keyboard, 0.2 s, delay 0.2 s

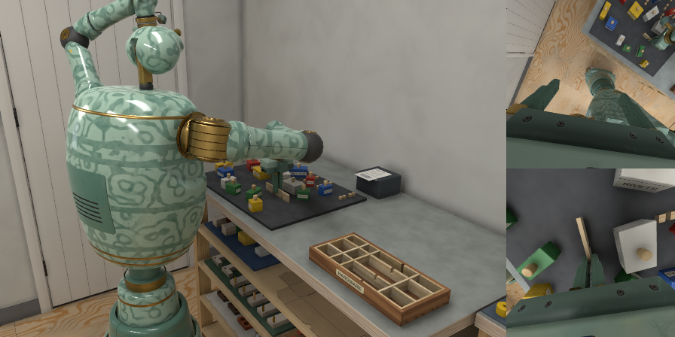R 82 640 1530, 1 100 0, 86 -1 51, 5. L -339 195 1573, 6 100 7, 77 0 -63, 110. Base. Camera 680, 0 34 94, 100 1 0

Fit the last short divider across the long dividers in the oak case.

R> r18 x5
